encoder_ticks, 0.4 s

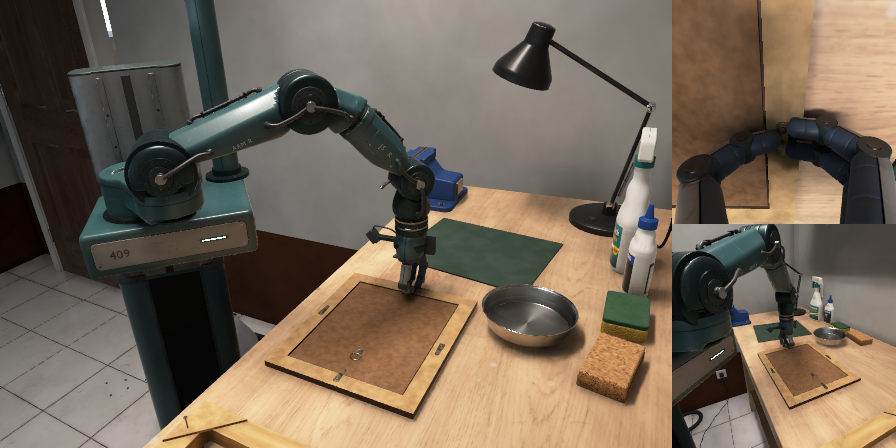R joints -24 -65 64 76 0 41 -50, 193 460 12, 0 0 -100, -75 66 0, 4, tips 0 -10 108, 10 9 109, -10 7 109. Torso joints 778. Camera 967 145 534, -89 20 -41, 25 97 -7
1774,1305,2771,2909,2050,2511,1483,4,0,-10,108,10,9,109,-10,7,109,778

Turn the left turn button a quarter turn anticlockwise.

1774,1305,2766,2910,2050,2516,1483,10,0,-14,108,10,13,110,-10,11,109,778
